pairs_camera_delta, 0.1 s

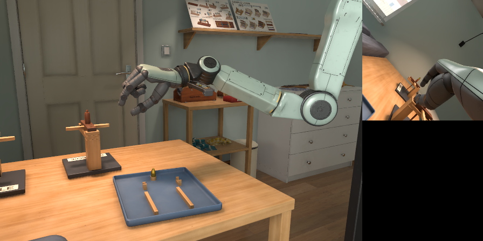R -141 -42 806, -67 74 0, -59 -54 -60, 13, tips 20 33 149, 21 80 150, 8 52 89, -13 48 79. Base. Camera 1124, 0 -98 -20

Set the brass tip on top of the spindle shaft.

position x=+28 y=+37 z=-14 rotation rx=+16.3 ry=-2.3 rz=+1.3 grip=-1 thumb thumb_x=+0 thumb_y=-1 thumb_z=+0 index index_x=+0 index_y=+0 index_z=+0 middle middle_x=+0 middle_y=+0 middle_z=+0 ring ring_x=+0 ring_y=+0 ring_z=+0 | base forward=+0 left=+0 turn_left=+0.0
